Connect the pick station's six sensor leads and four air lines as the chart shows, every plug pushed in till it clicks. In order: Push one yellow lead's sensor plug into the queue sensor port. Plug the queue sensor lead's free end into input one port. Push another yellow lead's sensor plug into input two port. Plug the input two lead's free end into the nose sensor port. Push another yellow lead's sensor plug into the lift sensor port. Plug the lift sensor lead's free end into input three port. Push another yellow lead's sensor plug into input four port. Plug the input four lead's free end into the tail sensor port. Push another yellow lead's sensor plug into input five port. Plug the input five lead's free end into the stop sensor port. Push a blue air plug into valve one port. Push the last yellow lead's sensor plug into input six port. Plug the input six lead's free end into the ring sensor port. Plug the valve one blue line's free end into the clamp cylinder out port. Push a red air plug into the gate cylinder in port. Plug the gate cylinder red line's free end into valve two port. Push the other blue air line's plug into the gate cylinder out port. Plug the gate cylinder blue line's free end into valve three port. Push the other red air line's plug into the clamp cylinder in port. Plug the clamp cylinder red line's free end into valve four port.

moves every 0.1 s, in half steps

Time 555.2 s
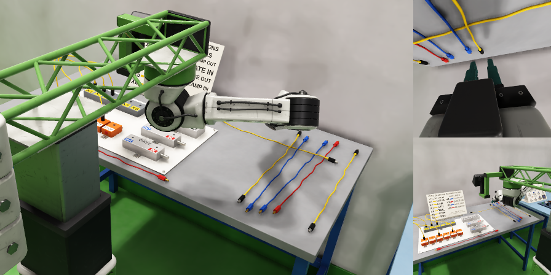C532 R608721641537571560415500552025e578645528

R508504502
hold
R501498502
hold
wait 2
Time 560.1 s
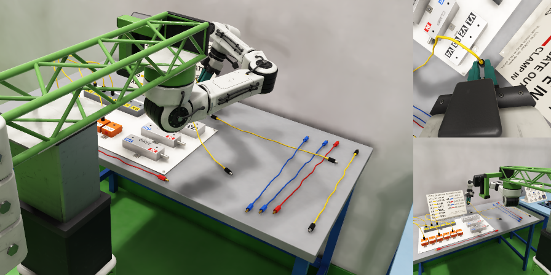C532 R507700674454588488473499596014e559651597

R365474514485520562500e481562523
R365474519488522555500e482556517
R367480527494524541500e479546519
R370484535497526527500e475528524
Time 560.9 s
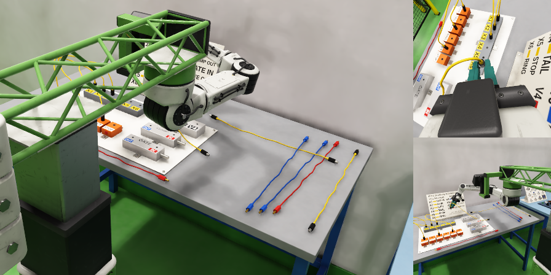C532 R454696687427569505506500600014e545659611

R403542531500514493500
R412556524500510496500
R424566517e450524529
R434572513e452526526
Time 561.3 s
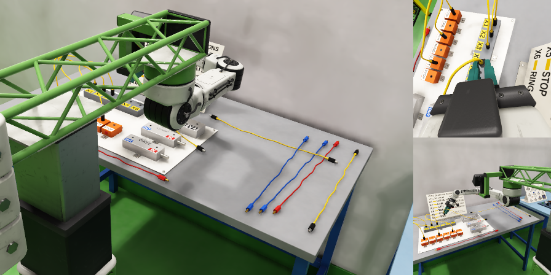C532 R437708691430571508511500599014e534661619

R448570510e460532519
R464562505e470530513
R479544503
R489532502
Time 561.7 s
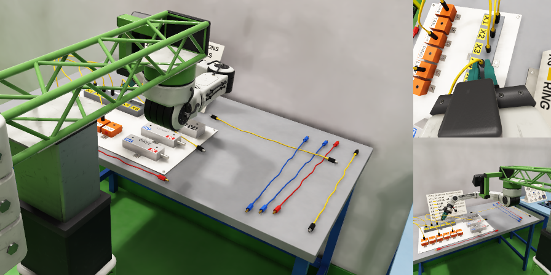C532 R430720692430571508512500599014e527667622

R496518500
R500508500
hold
hold
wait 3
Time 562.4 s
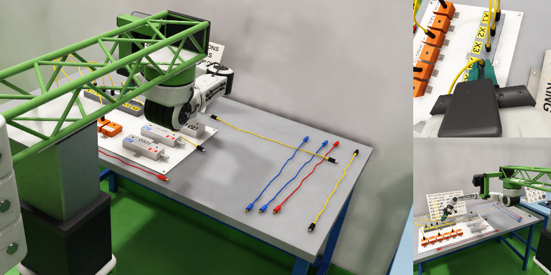C532 R429722692430571509512500599014e526669622

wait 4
R500506500
R500512500499500503500
R499512498
R500508500
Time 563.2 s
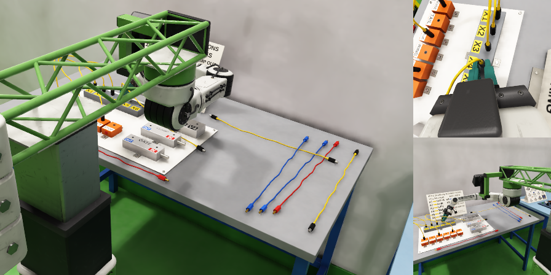C532 R429724692429570508512500599014e526671622

R500506500
R500506500
R500508500
R500508500
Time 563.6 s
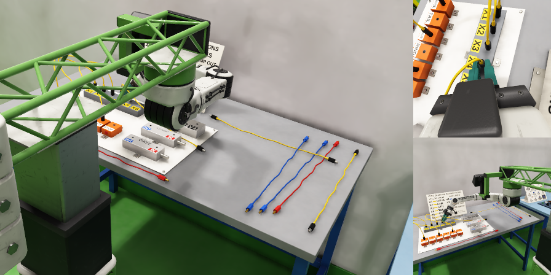C532 R429725692429570508512500599014e526672622

R500506500
hold
hold
R500510500
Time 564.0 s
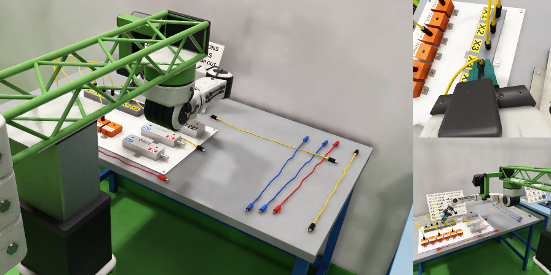C532 R429725692429570508512500599014e526672621

R500518500
R500522500
R500526500
R500526500
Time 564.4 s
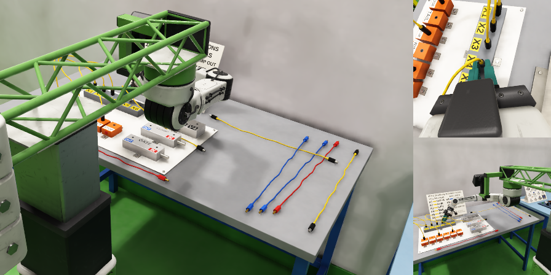C532 R429727692428569508512500599015e526674621

R502516499
R502510499
R500504500e496488505
R500500500
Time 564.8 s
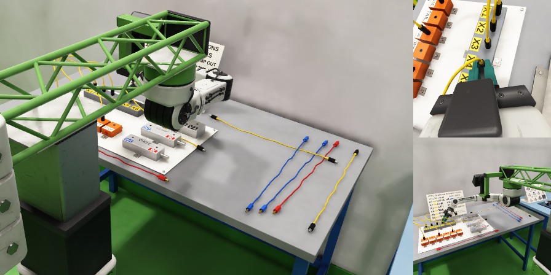C532 R429727692428569508512500599014e526674621

R500498500
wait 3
R502496499
hold
hold
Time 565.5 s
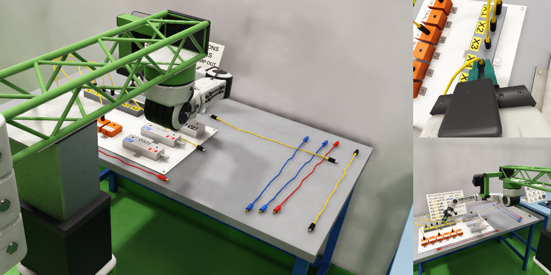C532 R429727692429570508512500599014e525673621

R502504499
R502510499
hold
hold
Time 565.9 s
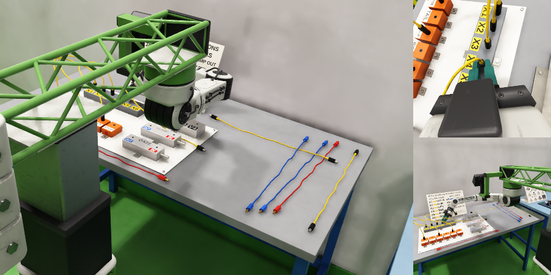C532 R429727692428569509512500599014e526674621

R502506499
R502502499
R502500499
hold
hold
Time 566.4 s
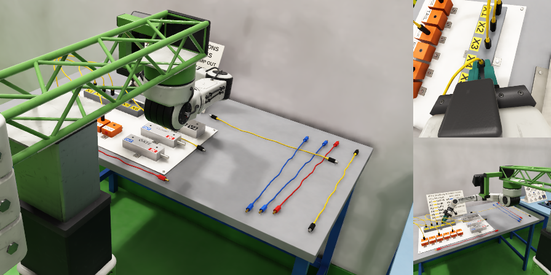C532 R429727692429570508512500599014e525673621

R502500499499500498511
hold
hold
hold
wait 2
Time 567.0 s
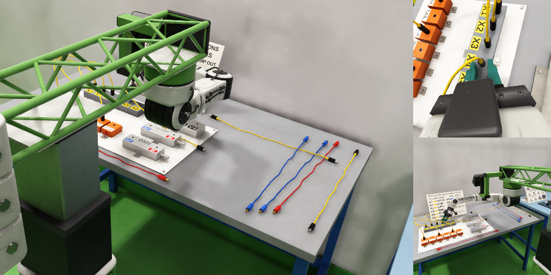C532 R430728692429570508512500599025e526673621

hold
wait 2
R500500500
R498500501
hold
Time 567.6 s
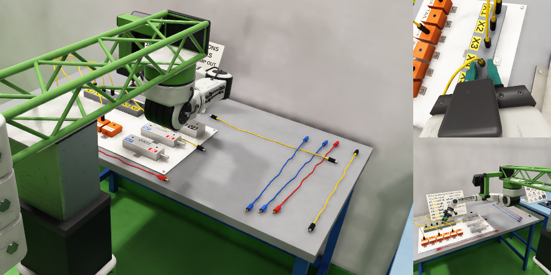C532 R430728692429570508512500599025e525673621

hold
hold
R503496498
R511488498
R524476498
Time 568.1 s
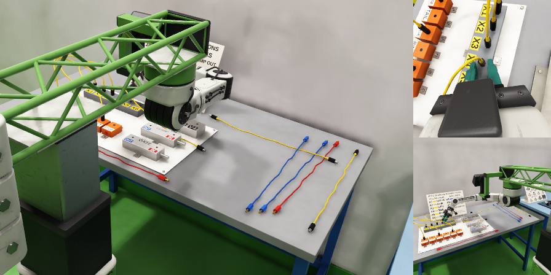C532 R430727692429570508512500599025e526673621

R536464495501500502500e532480488
R552448493e544470481
R567434491e550466478
R575424486499500498500e554458473
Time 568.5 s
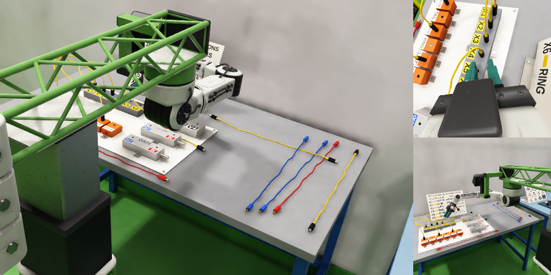C532 R441716691429570509512500599025e535667617

R578420480499502494500
R578418466498504485500
R576424451495508475500e551408461
R570436434492512463500e542384457
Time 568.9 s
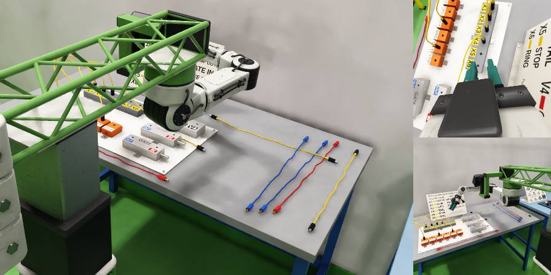C532 R458700684437577510516500599025e547653609

R566452419491514452500e526372457
R565476409487514443500e506372462
R564500400482514437500e490400476
R562522396479514433500e484448496
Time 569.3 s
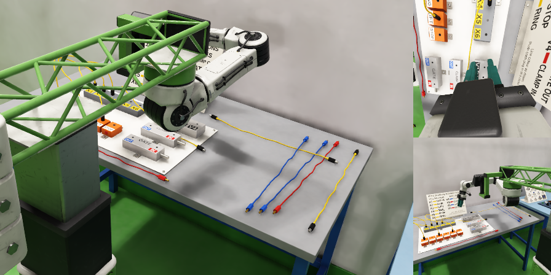C532 R470694668466594509525500597025e550628602

R564536395477514430500e479480512
R565548397476514431500e472502528
R563554401474514432500e460496535
R564562407473518435500
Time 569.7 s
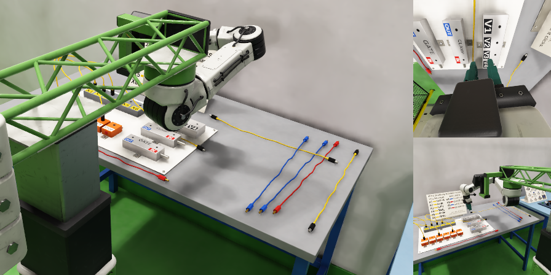C532 R485703644521597491536501593025e545626605

R561566414474522439500
R554566427475522450500
R546560440479518459500e461522537
R535546456484514472500e467512526
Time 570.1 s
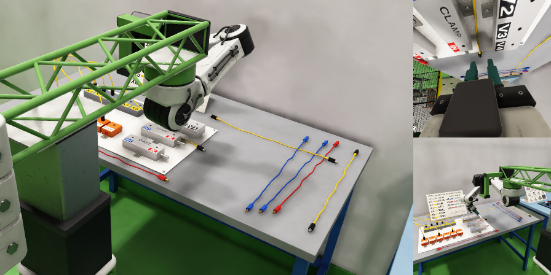C532 R497717628551580470550500587025e536629613

R523530472490510483500
R513516486495506491500
hold
R499502498
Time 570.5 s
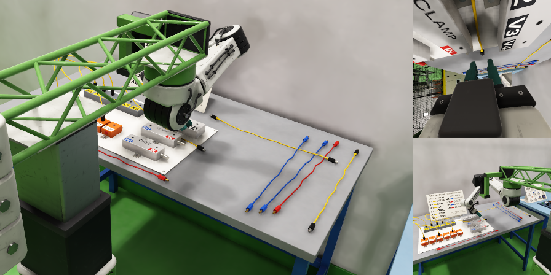C532 R501721624556574464554500584025e533631616

hold
R500500500
hold
hold
R506504494
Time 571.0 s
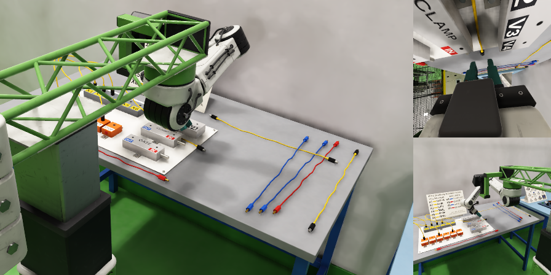C532 R501721624556574464554500584025e533631616

R516512488501498502500
R532524479501496502500
R542534473501496502500
R548542467502496503500
